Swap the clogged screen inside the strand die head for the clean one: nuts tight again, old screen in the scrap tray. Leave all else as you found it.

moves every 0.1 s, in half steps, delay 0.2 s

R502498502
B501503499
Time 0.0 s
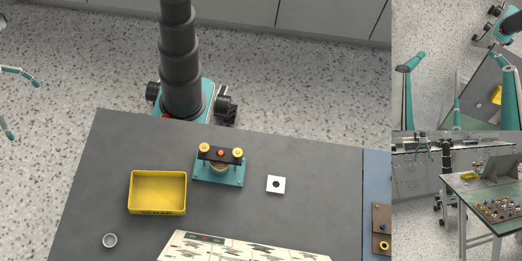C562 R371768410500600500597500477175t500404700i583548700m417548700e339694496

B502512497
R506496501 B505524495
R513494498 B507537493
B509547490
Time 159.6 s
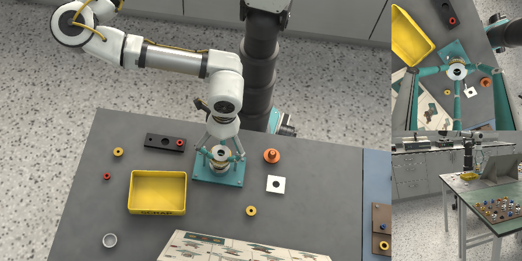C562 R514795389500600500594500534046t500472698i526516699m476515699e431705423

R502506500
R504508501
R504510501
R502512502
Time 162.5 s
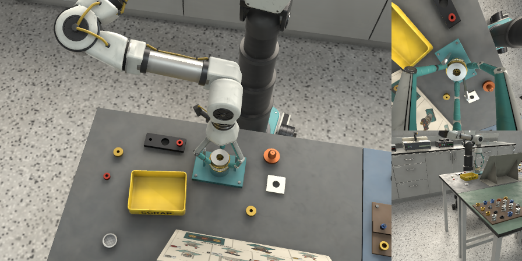C562 R514802389500600500594500534062t500463699i532518700m468519700e432709424

Rm499500500
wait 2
R504498503
R504496503t500503500i497499500m503498500
Rt500505500i495498500m504497500
Rt500505500i495497500m504497500
Rt500505500i495497500m505497500
Rt500501500i495497500m505497500
Rt500499500i495497500m505497500
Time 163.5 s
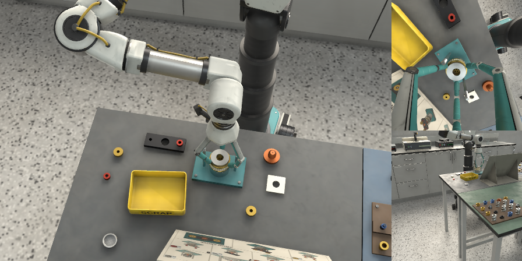C562 R514802389500600500594500534053t500467700i528516700m471516700e432709424

Rt500501500i498499500m501500500
Rt500517496i481489494m519489494
Rt500533490i462479484m537479484
Rt500543483i449471473m550471474
hold
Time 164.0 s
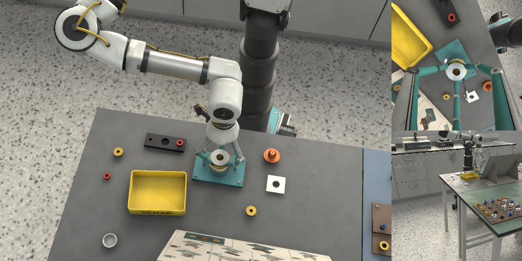C562 R514802389500600500594500534046t500469699i525515700m475514699e432709424

Rt500540485i450470473m550471474
Rt500539486
Rm550470473
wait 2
R504496501
hold
R504492501
R502490500
R502486500
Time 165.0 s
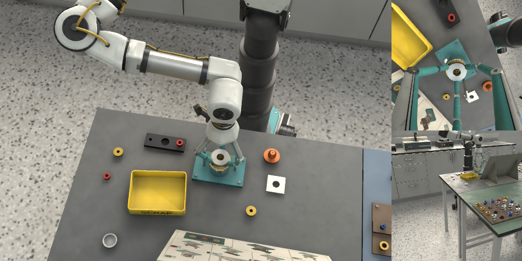C562 R514802389500600500594500534046t500471698i525516700m475515699e432709424

R502482500
R502482500
R502482502
R502484502
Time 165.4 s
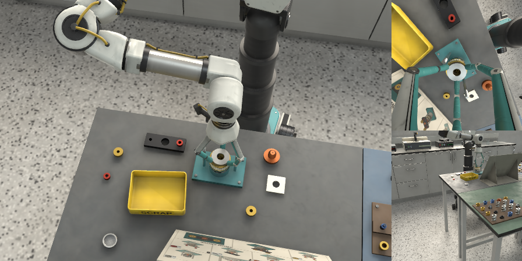C562 R514800389500600500594500534046t500471698i525516700m475515699e432708424

hold
hold
Ri450469473m551471473
hold
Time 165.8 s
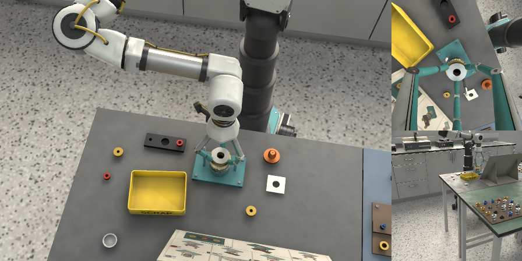C562 R514799389500600500594500534045t500471698i525516700m475515699e431707424

hold
R502490500
R504486501
R504480501
R504478503
R502476502t500538487
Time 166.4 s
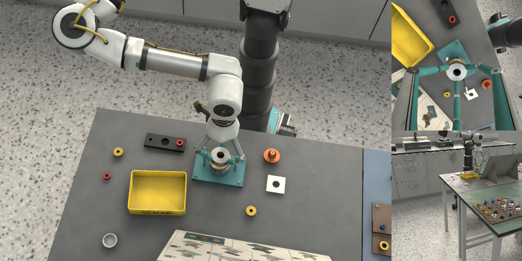C562 R514798389500600500594500534045t500471698i525516700m475515699e431707423

R502476500
R501476494
R500480486
R497484471
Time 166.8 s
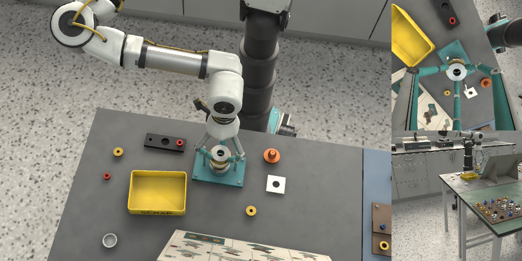C562 R514795389500600500594500534046t500471698i525516700m475515699e431705423

R495488457
R495492438
R495498426
R499506415
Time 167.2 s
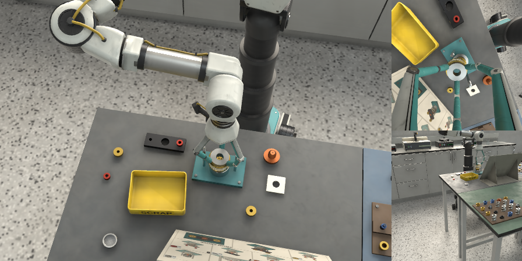C562 R513793383500600500594500534046t500471698i525516700m475515699e432703422

R503518411e531496471
R509530412
R512542419
R514552431
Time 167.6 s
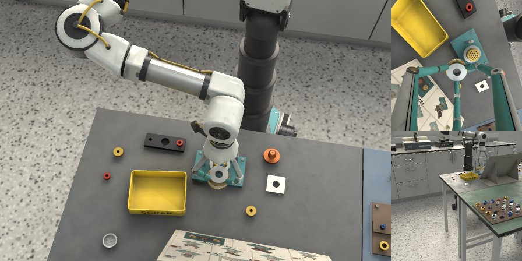C562 R512796369500600500594500534045t500471698i525516700m475515699e437703417

R514558446
R512556464
R510550477t500537487m552471472
R508540489
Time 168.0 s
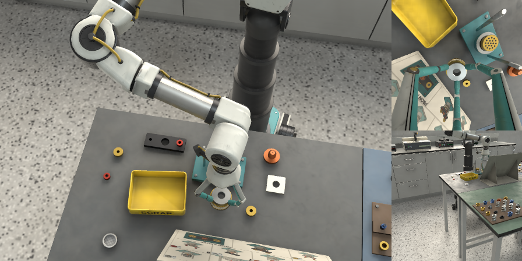C562 R514805359500600500594500534045t500471698i525516700m475515699e444707413

R503528496
R502518498
R502512502
hold
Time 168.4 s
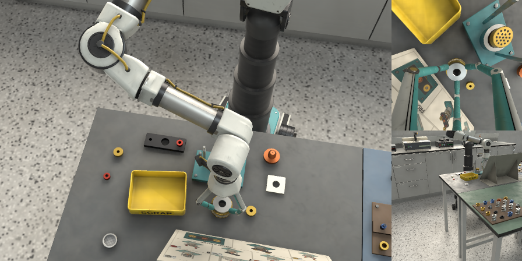C562 R514812357500600500594500534045t500471698i525515700m476515699e446711413

hold
hold
R502500500t500528492i460476482m540478482
Rt500510498i486492496m514492496
Rt500499500i501500500m499500500
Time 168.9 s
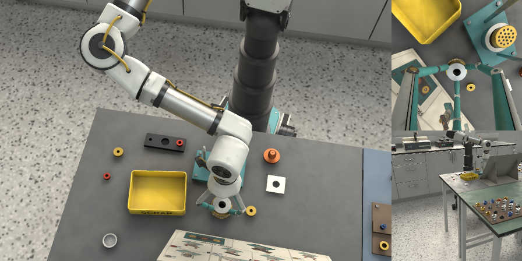C562 R515813358500600500594500534046t500471698i525515700m476515699e447711413

Rt500499500i501501500m499501500
R504498503t500499499i502501500m498501500
Rt500499500i502501500m498501500
Rt500495500i506504500m494503500
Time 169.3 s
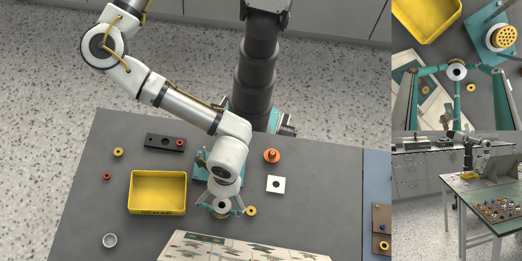C562 R515813357500600500594500534050t500468698i527516700m474516700e447712413

Rt500492501i506503500m493503500
Ri504502500
Rt500498501
R502496500
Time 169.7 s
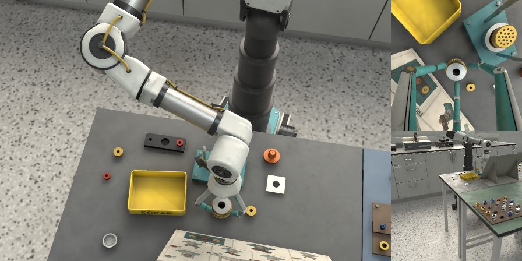C562 R515813358500600500594500534064t500460699i533519700m467519700e447712413

R502484500t500502500
R502466502t500502500i497498500m503499500
R502440511t500505500i496497500m504498500
R502418523e469456503
R500404545t500505499i494496499m506496499e458450511
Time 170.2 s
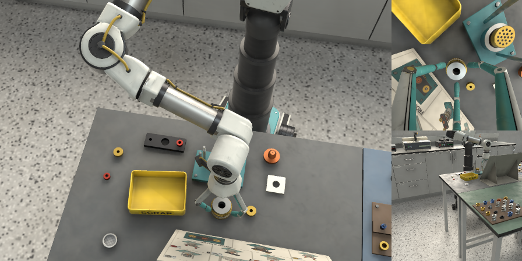C562 R515810358500600500594500534062t500462699i532519700m468519700e446710413

R499402565t500501500i499500500m501499500e450450518
R499414589e447460527
R499428601e446468533
R497446611
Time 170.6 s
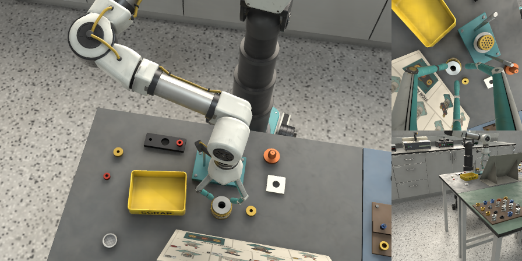C562 R514796365500600499594500534052t500467699i527516699m472516699e439702415

R499462611
R499486597
R501510575
R500544547
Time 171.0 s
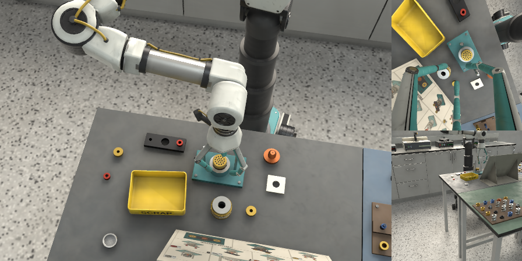C562 R514788381500600499594500534054t500466699i528517700m471517700e431700421

R502572525
R503590509
R503594505
R504578501
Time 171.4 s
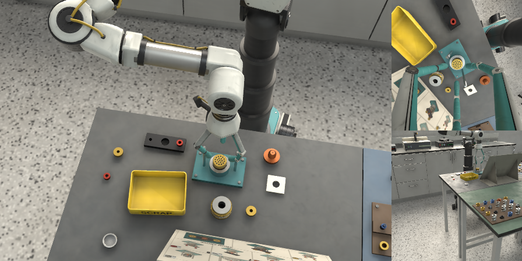C562 R514795389500600500594500534054t500466699i528517700m471517700e431706423

R502556502
R502532500
hold
hold
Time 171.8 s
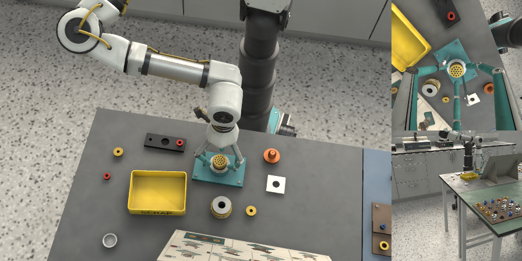C562 R514807389500600500594500534054t500466699i528517700m471517700e433712424

R504500503t500503500i497498500m502499500
Rt500505500i495497500m504497500
Rt500505500
Rt500505500i495497500m504498500
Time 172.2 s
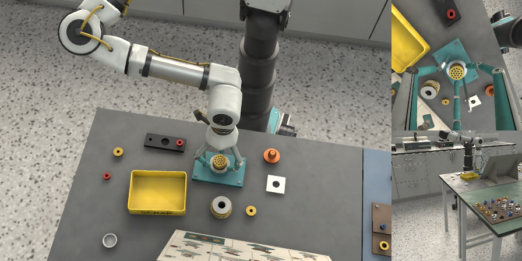C562 R514808389500600500594500534051t500468699i527516700m472516700e433712425

Rt500505500i495497500m505498500
Rt500505500
Rt500499500i495497500m504497500
Rt500501500i498499500m501499500
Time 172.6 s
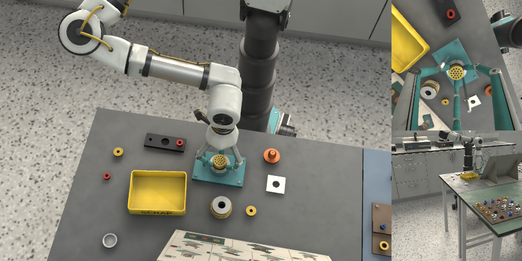C562 R514808389500600500594500534038t500474700i521512700m478513700e433712425

Rt500509498i490494497m510494497
R502498500t500517495i482489493m519490493
Rt500521493i475485489m525486490
Ri476485490
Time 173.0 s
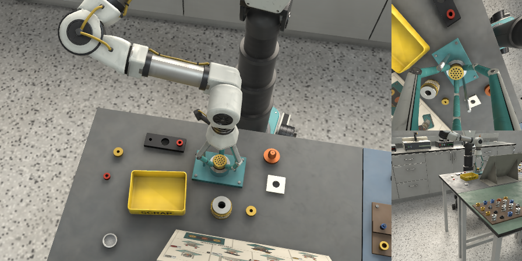C562 R514808389500600500594500534035t500475700i520512700m479512700e433712425

hold
hold
R502484500
R502470500
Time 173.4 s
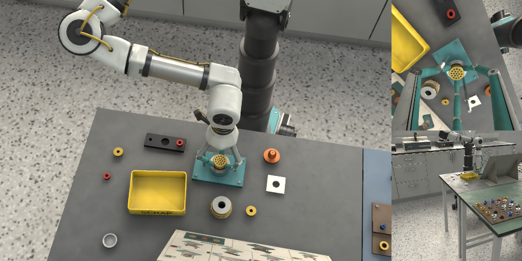C562 R514808389500600500594500534034t500476699i519512699m480512699e433712425

R502448500
R502434502e487460494
R502412502e483448493
R504398499e484440489
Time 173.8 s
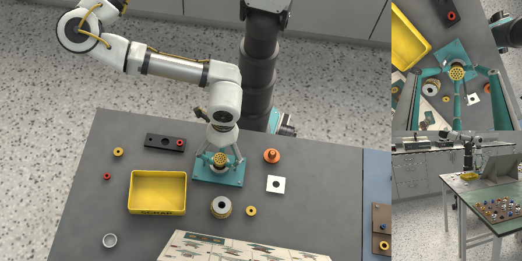C562 R514802389500600500594500534034t500477699i519512699m480512699e432709424

R513394486
R526404468
R549430438t500518495i477483490m523485491
R572458411
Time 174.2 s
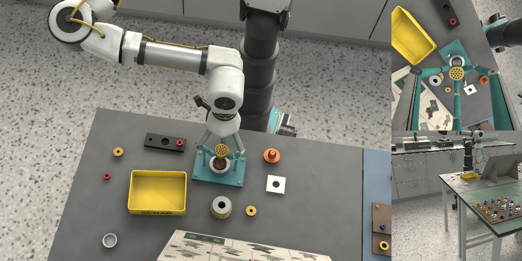C562 R515787387500600499594500534034t500477699i519512699m480512699e431700421

R589490396
R601514396
R608536405
R610552414
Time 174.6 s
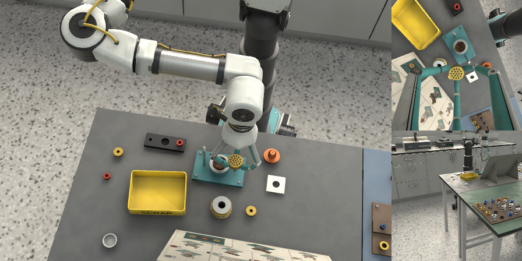C562 R527783372500600500594500534034t500476699i519512699m480512699e444699410

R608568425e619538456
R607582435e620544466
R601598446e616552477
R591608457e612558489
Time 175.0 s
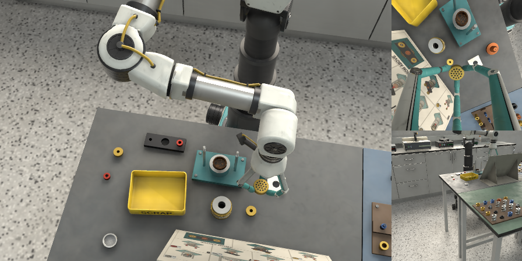C562 R543793359500600501594500534034t500476699i519512699m480512699e464704401

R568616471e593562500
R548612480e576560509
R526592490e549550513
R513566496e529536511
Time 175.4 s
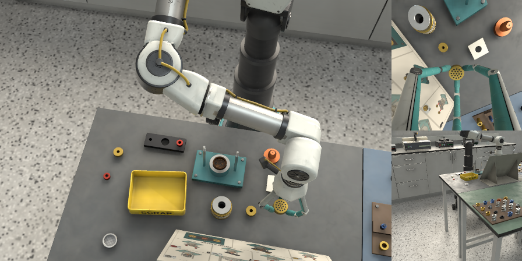C562 R555811353500600501594500534034t500476699i519512699m480512699e480714400

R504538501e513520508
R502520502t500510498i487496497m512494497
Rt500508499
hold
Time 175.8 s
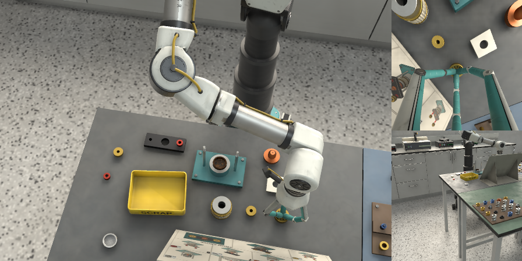C562 R557817352500600499594500534000t500493694i504500693m495502693e484717401

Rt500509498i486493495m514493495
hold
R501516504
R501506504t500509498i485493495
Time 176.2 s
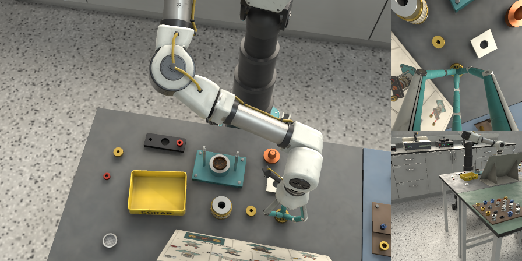C562 R557817352500600499594500534000t500493695i504501694m496502695e484717401

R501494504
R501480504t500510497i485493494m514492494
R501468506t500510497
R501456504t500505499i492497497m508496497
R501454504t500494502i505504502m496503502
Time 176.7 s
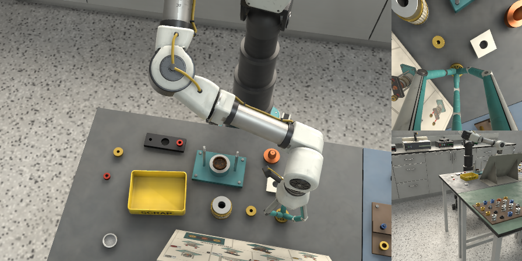C562 R557816352500600500594500534000t500493696i504501696m496502695e483716401

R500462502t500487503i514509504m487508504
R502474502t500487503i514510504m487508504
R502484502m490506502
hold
